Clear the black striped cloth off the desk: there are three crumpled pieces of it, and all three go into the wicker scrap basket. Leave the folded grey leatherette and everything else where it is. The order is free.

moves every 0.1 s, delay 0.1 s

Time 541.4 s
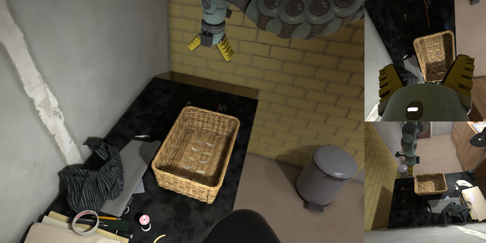C544 R526601431502598517590506457087e552551392

hold
R499501500
R500504500e500505500
R500510500e500510500
R500515500e500515500
R500519500e500519500
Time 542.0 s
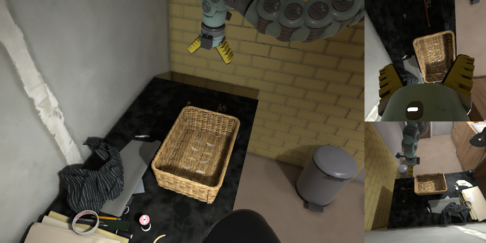C544 R526604431502598517590506457087e552554392

R500523500e500523500
R500528500e501526501
R500527500e501525501
R500525500e501524501
R500521500e500522500
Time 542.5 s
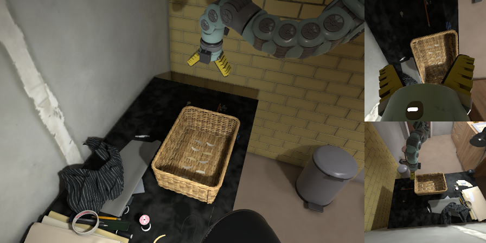C544 R526617431502598517590506457087e552566392

R500521500e500522500
R500522501e500522500
R500522501e500522500
R500520500e500520500
R500520500e500520499
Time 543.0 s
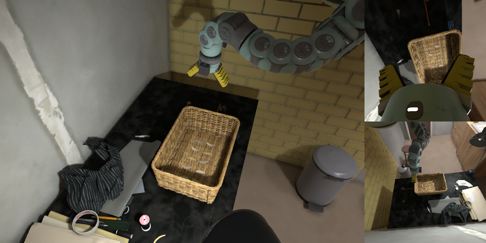C544 R526628431502598517590506457087e552577393

R500519500e500519499
R500519500e500519500
R500520499e500519499
R501520500e500520500
R500521501e500522500
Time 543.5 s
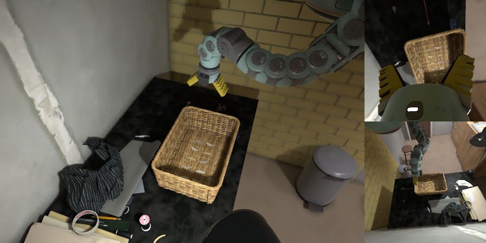C544 R526638431502598517590506457087e552587392

R500521500e500522500
R500521500e500521500
R500522500e500521500
R500522500e500522500
R500520500e500521500
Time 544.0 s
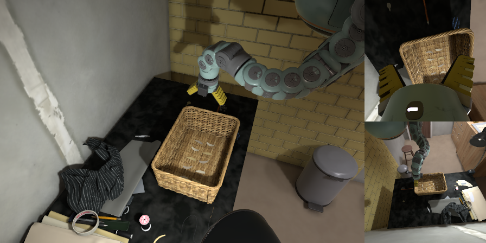C544 R526649431502598517590506457087e552598392

R500521500e500521500
R500521500e500521500
R500522500e500521500
R500521500e500521500
R500519500e499520500
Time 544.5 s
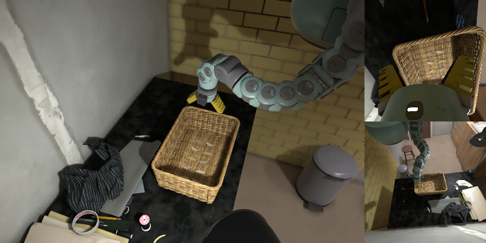C544 R526659431502598517590506457087e552609392

R500514500e498518499
R500509500e499513499
Re500507499
R499502500
hold
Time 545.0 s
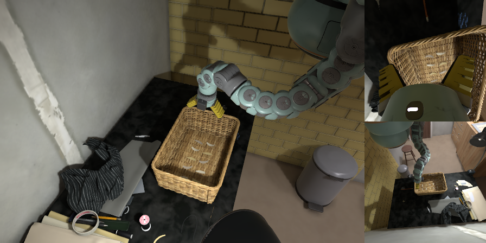C544 R526663431502598517590506457087e552614392

hold
hold
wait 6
R496500477498497505500
R493501454495495510500
R492504437493493514500e517505451
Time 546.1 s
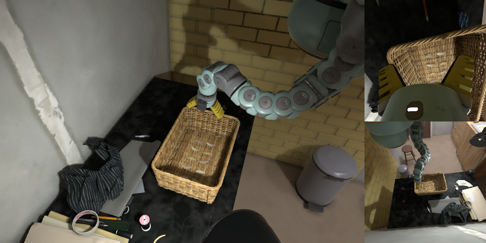C544 R525663426497599516591509459087e554614385

R493508439493492514500e522509455
R495518445496494510500e523516463
R496530453e520517472
R498543469
R500549483
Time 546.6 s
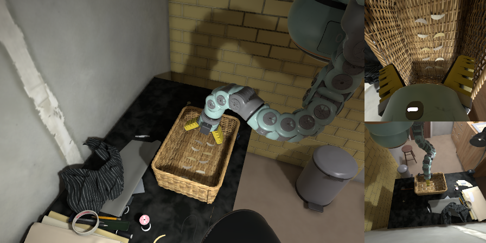C544 R522672400481598508591521465087e563621369

R506544493
R512533495
R518518494
R522507494
R525502493e517498484
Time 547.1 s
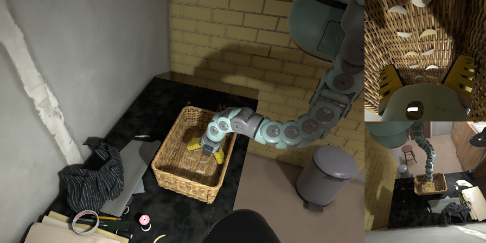C544 R527688395480598508591521465087e570629367

R527502492
R526501492
R526501493
R526501493500500500500e524504491
R525502493
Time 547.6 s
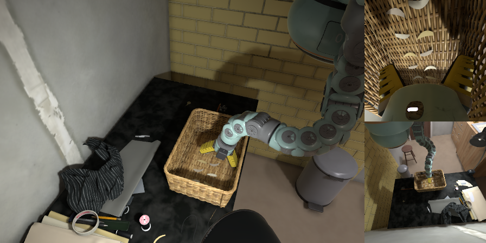C544 R539688392480598507591521465087e580628360

R517502495
hold
hold
hold
hold
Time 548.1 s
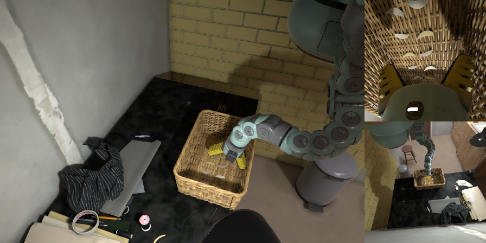C544 R545689390481598507591521465087e584628359

hold
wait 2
R492478503500500500492
R484457505500499500500
R476448505502494503500
R475455504504488504500e484486502
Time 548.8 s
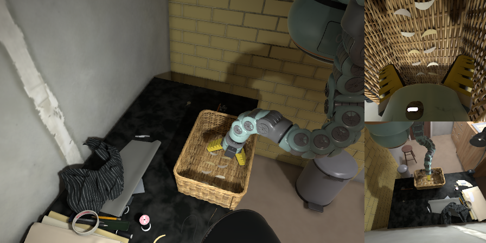C544 R541678392480598508592521466085e580624359

R473460501505484505500e482486501
R471463498505482506500e480483498
R468466497506481506500e480483497
R467470497507481506500e479482497
R464473497508481507500e480485499
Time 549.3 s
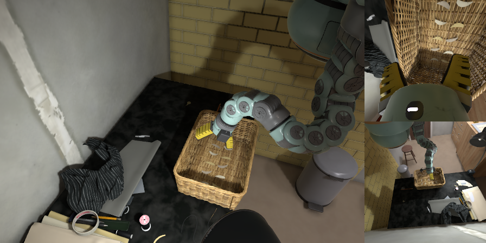C544 R527659392469595509595532495079e571616359

R464476497508482507500e482489501
R462477496508482507500e481493505
R460478496508483507500e481494506
R458480494509483507500
R458482494509483507500
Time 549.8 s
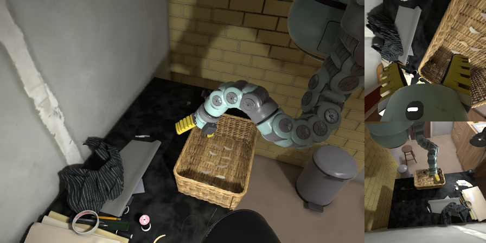C544 R508648390456589510587540529079e561612361

R457482493508482507500
R457482493508482507500
R458482491508482507500
R458481490508483507500
R458481489508483507500
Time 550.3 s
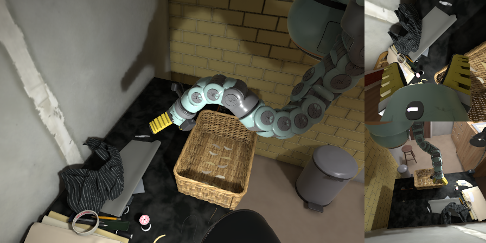C544 R486639386444583507569541560079e550609368

R458480489509483507500
R459480488510483508500
R459479486510483508500e479481519
R460479484510484508500e478476520
R462480484510484508500e477475519
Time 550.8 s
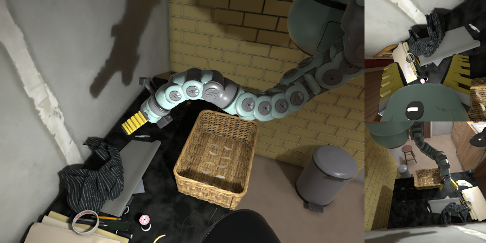C544 R465630380434575503544535583079e538600377

R462481484510484507500e474476513
R462480483510484507500e472474506
R469482485507488507500e478474503
R479487489504491505500e486480500
R486492492503494503500e489484497
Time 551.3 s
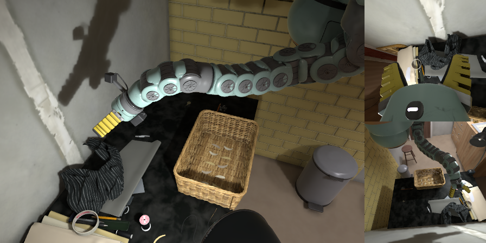C544 R447621374426567498519524595079e526587381

R486492492503494503500e490479496
R486493492504494503500e489476493
R488493493503495502500
R493495494
hold
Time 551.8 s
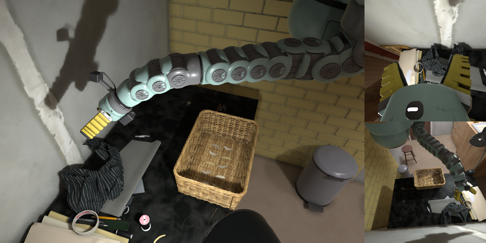C544 R441618370424565494509519598079e521577377

hold
hold
R500500499
hold
hold
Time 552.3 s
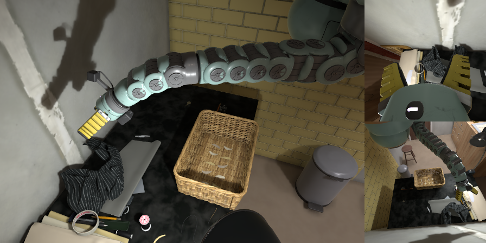C544 R441618370424565495509519598079e521577377

R500503501
R500508500e500507502
R500514500e500513502
R500519500500500500500e500518502
R500521500e500522501
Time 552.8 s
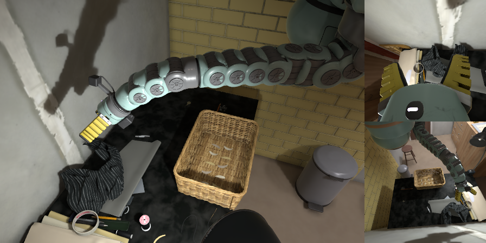C544 R441623370424565495509519598079e521581377

R500526500e501527500
R500531500e500531499
R500532500e500532498
R500528500e500528499
R500524500e500524500
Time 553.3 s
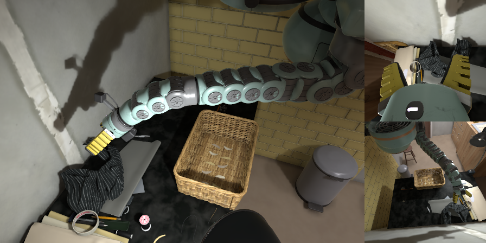C544 R441637370424564495509519598079e521596377

R500521500e500522501
R500524500e500524500
R500525501e500525500
R500524500e500523500
R500522500e500522500
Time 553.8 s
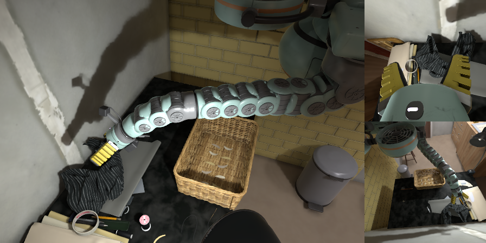C544 R441649370424564495509519598079e521608377

R500521500e500521500
R500519500e500519500
R500521500e500521500
R500521500e500521500
R500520500e500520501
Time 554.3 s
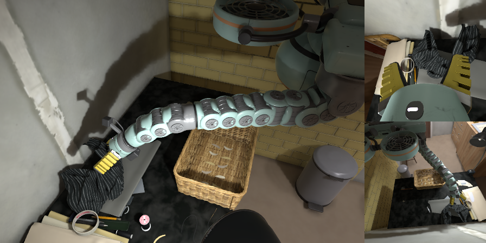C544 R441660370424565495509519598079e521618377

R499520500e500521500
R500523500e500523500
R500523500e500522500
R500521500e500521500
R500520500e500520501
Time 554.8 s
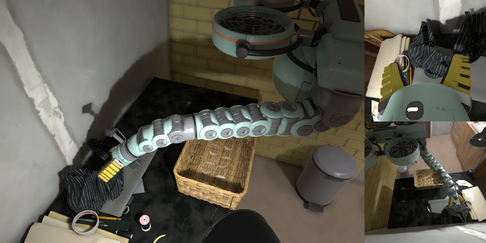C544 R441670370424564495509519598079e521629377

R500516500e500516502
R500511500e500510501
Re499507501
hold
hold
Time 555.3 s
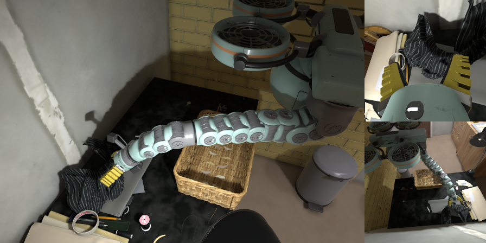C544 R441675370424564495509519598079e521634378

R500502500
hold
hold
R497500498503497504500
R495501496506495506500e499499497
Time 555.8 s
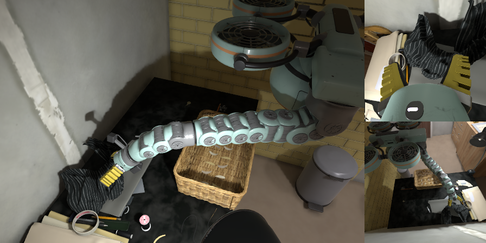C544 R440675370423563494507518598079e521635377

R497502497505496505500e499498499
hold
R499499501
Re500500498
hold
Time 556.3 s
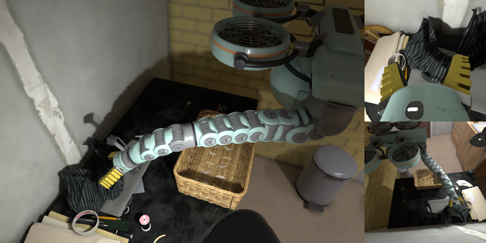C544 R439675369420560494503514599079e521635377

hold
hold
R500502500
R500508500e500508501
R500517500e500516501
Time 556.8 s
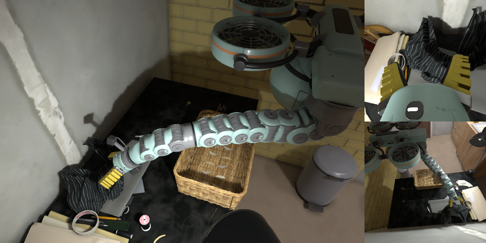C544 R439676369420560494503514599079e521635377

R501526501e500524501
R500528500e501531500
R500529499e501535500
R500529499e501532499
R501525500e500523500
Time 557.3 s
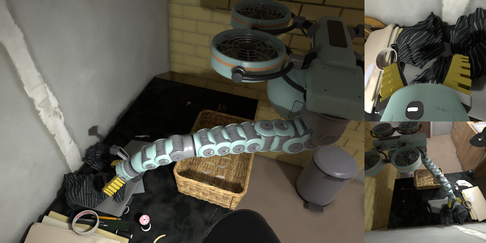C544 R439690369420560494503514599080e521650377

R500517500e499514501
Re498505502
R500503500
R500500500
R500501500
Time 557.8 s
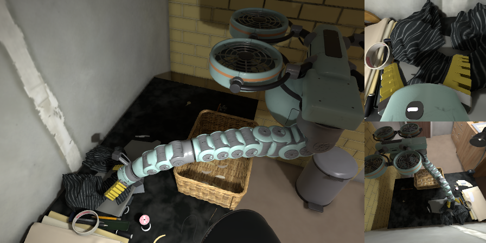C544 R439694369420560494503514599079e521654377

hold
hold
R500501500500500500460
R500500500500500500460
R500501500500500500460
hold
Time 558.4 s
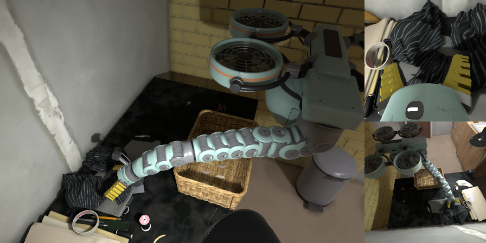C544 R439694369420560494503514599079e521654377

hold
R501500500500500500460
R501500499500500500460
R500500500500500500460
R499499500500500500460
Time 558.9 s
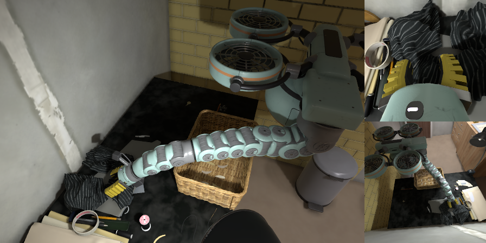C544 R439695369420560494503514599043e521654377

R500499500500500500460e500499500
R500501500500500500466e499497499
Re499497499
hold
hold
